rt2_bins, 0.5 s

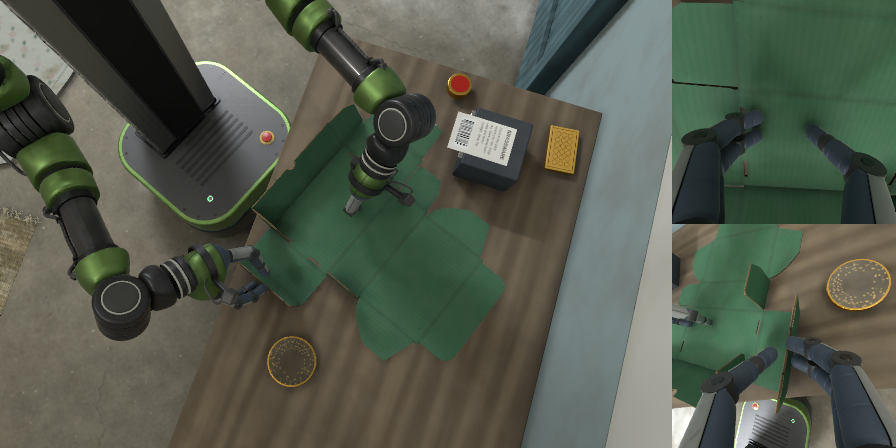R 558 -200 88, 47 35 -81, 26 -93 -26, 11, tips 0 -16 146, 12 10 145, -12 15 146. L 597 58 19, 1 0 -100, 0 -100 0, 46, tips 0 32 145, 12 -31 146, -12 -31 146. Base. Camera 717 -168 929, -14 15 -98, 76 65 -1

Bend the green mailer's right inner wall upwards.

0 130 120 87 122 167 107 231 128 128 128 128 130 128 128 128 128 128 128 128 128 128 128 149 128 128 128 128 128 128 128 128 128 128 128 128
